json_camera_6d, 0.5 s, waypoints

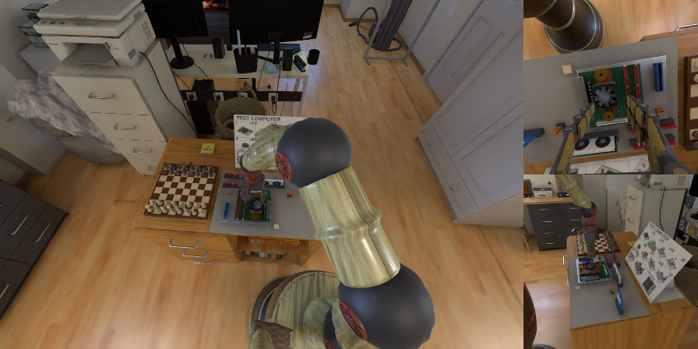R -36 108 941, 0 55 84, -98 -14 10, 67. Camera 965, 0 -55 -83
{"arm": {"position": [-0.036, 0.108, 0.941], "rotation": [-0.173, 0.824, -0.540, -0.985, -0.144, 0.096], "gripper": 0.067}}

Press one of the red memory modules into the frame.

{"arm": {"position": [-0.102, 0.019, 1.023], "rotation": [-0.889, 0.381, -0.253, -0.457, -0.743, 0.489], "gripper": 0.023}}
